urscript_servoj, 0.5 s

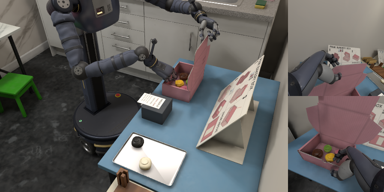R joints 35 16 -47 94 34 -63 44, 552 36 70, -11 43 -90, 97 24 0, 28, tips 15 25 124, 24 69 125, 6 69 125, -10 40 66, -21 39 60. L joints 41 48 -35 98 59 -32 59, 664 190 270, 34 -77 -54, -94 -23 -26, 27, tips 15 -26 124, 24 -67 125, 6 -68 125, -10 -41 66, -21 -39 60. Torso joints 679. Base. Camera 1228 -882 890, -53 56 -64, 75 67 -3
servoj([0.6145, 0.2834, -0.8139, 1.6466, 0.5908, -1.0964, 0.7602]) # right
rq_move(179) # right
set_thumb([0.015, 0.025, 0.124]) # right
set_index([0.024, 0.069, 0.125]) # right
set_middle([0.006, 0.069, 0.125]) # right
set_ring([-0.010, 0.040, 0.066]) # right
set_little([-0.021, 0.039, 0.060]) # right
servoj([0.7172, 0.8378, -0.6144, 1.7165, 1.0256, -0.5667, 1.0228]) # left
rq_move(185) # left
set_thumb([0.015, -0.026, 0.124]) # left
set_index([0.024, -0.067, 0.125]) # left
set_middle([0.006, -0.068, 0.125]) # left
set_ring([-0.010, -0.041, 0.066]) # left
set_little([-0.021, -0.039, 0.060]) # left
set_torso([0.679])
set_base([0.000, 0.000, 0.0000])

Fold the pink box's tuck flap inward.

servoj([0.6083, 0.2833, -0.8178, 1.6417, 0.5801, -1.0846, 0.7570]) # right
rq_move(215) # right
set_thumb([0.015, 0.032, 0.124]) # right
set_index([0.024, 0.061, 0.125]) # right
set_middle([0.006, 0.062, 0.125]) # right
set_ring([-0.010, 0.040, 0.067]) # right
servoj([0.7159, 0.8260, -0.6154, 1.7129, 1.0072, -0.5674, 1.0306]) # left
rq_move(224) # left
set_thumb([0.015, -0.034, 0.124]) # left
set_index([0.024, -0.058, 0.125]) # left
set_middle([0.006, -0.061, 0.125]) # left
set_little([-0.022, -0.039, 0.059]) # left
set_base([0.000, 0.000, -0.0004])
